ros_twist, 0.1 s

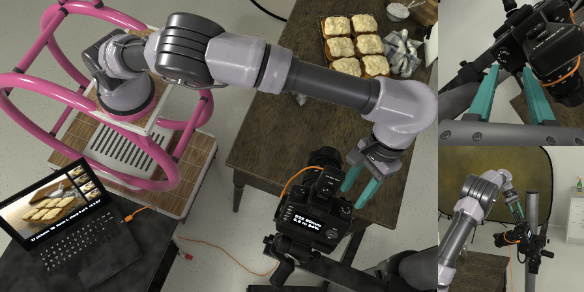R 901 -242 1250, 0 -37 -93, -73 64 -26, 36. Camera 728 -578 2047, -16 38 -91, 92 38 0

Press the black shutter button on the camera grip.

twist: {linear: {x: 0.004, y: 0.062, z: -0.069}, angular: {x: 0.00, y: 0.00, z: 0.00}}
gripper: {position: 0.000}
